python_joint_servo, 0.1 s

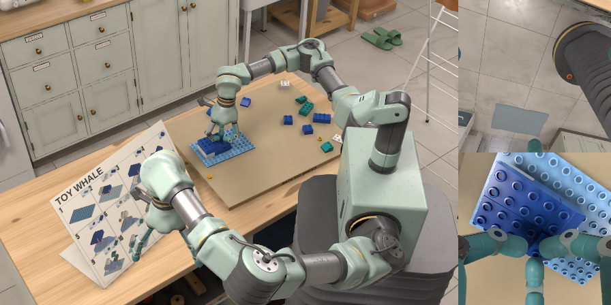R joints 98 72 -103 103 -115 91 -34, 463 -421 957, 10 7 -99, -78 -61 -12, 13, tips 0 -16 132, 12 7 132, -12 7 132. L joints 123 36 -102 86 -108 124 -84, 507 219 1199, 0 0 -100, 0 -100 0, 142, tips 0 82 147, 71 -41 147, -71 -41 147. Torso joints 388. Base. Camera 300 1015 2253, 7 -73 -68, -99 -10 1
right.servo_j([1.704, 1.249, -1.802, 1.796, -2.015, 1.594, -0.595])
right.gripper.move(0.013)
right.move_thumb(0.000, -0.016, 0.132)
right.move_index(0.012, 0.007, 0.132)
right.move_middle(-0.012, 0.007, 0.132)
left.servo_j([2.147, 0.633, -1.778, 1.505, -1.878, 2.166, -1.464])
left.gripper.move(0.142)
left.move_thumb(0.000, 0.082, 0.147)
left.move_index(0.071, -0.041, 0.147)
left.move_middle(-0.071, -0.041, 0.147)
torso.move(0.388)
base.move(0.000, 0.000, 0.000)

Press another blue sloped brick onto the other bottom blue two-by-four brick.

right.servo_j([1.691, 1.246, -1.804, 1.802, -2.026, 1.582, -0.569])
right.gripper.move(0.006)
right.move_thumb(0.000, -0.013, 0.130)
right.move_index(0.008, 0.005, 0.129)
right.move_middle(-0.007, 0.004, 0.129)
